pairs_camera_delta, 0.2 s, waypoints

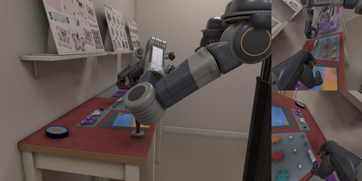R -65 -7 1178, 0 98 21, -90 9 -42, 12, tips 17 28 107, 17 67 108, 6 43 74, -10 40 66, -21 39 59. L 33 9 907, -2 97 23, 46 21 -86, 14, tips 17 -26 106, 17 -66 108, 6 -43 74, -10 -40 66, -22 -39 60. Base. Camera 1144, 1 -98 -22

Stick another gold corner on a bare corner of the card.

R: position x=-7 y=-4 z=+11 rotation rx=-0.3 ry=+1.1 rz=+1.1 grip=+1 thumb thumb_x=+0 thumb_y=-1 thumb_z=+0 index index_x=+0 index_y=+0 index_z=+0 middle middle_x=+0 middle_y=+0 middle_z=+0 ring ring_x=+0 ring_y=+0 ring_z=+0 little little_x=+0 little_y=+0 little_z=+0 | L: position x=+23 y=-3 z=+57 rotation rx=+0.8 ry=+0.3 rz=+0.2 grip=-3 thumb thumb_x=+0 thumb_y=-2 thumb_z=-1 index index_x=+1 index_y=+2 index_z=-1 middle middle_x=+0 middle_y=+0 middle_z=-1 ring ring_x=+0 ring_y=+0 ring_z=-1 little little_x=+1 little_y=+0 little_z=-1 | base forward=+0 left=+0 turn_left=+0.0
